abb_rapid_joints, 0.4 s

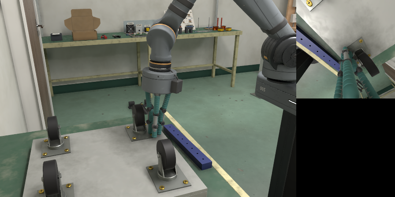R joints -32 54 32 116 -3 32 -134, 533 -41 826, 9 1 -100, 98 15 9, 15. Torso joints 695. Base. Camera 754 651 1215, -26 -90 -36, -96 29 -2
MoveAbsJ [-31.6,53.8,32.0,115.6,-2.7,32.3,-133.9], vmax, fine, tool0;
g_MoveTo 14.8;
Set_torso [695.4];
Set_base [0.0,0.0,0.0];

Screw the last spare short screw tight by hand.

MoveAbsJ [-38.6,58.3,33.6,112.1,-11.5,33.9,-82.9], vmax, fine, tool0;
g_MoveTo 0.0;
Set_base [0.0,-0.1,0.0];
